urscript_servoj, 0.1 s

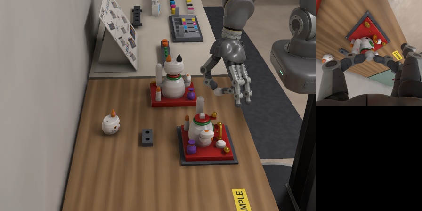R joints 71 5 96 140 -3 30 -121, 401 189 194, 17 22 -96, -70 71 4, 22, tips 0 -23 158, 30 96 176, 0 22 159, -30 95 176. Torso joints 762. Base. Camera 647 1365 904, -3 -84 -54, -100 4 0
servoj([1.2315, 0.0931, 1.6759, 2.4497, -0.0540, 0.5209, -2.1129])
rq_move(218)
set_thumb([0.000, -0.023, 0.158])
set_index([0.030, 0.096, 0.176])
set_middle([0.000, 0.022, 0.159])
set_ring([-0.030, 0.095, 0.176])
set_torso([0.762])
set_base([0.000, 0.000, 0.0000])

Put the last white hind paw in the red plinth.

servoj([1.0157, 0.0903, 1.4578, 2.4563, -0.0286, 0.4944, -2.1328])
rq_move(243)
set_thumb([0.000, -0.017, 0.155])
set_index([0.030, 0.095, 0.176])
set_middle([0.000, 0.013, 0.155])
set_base([0.000, 0.000, 0.0002])
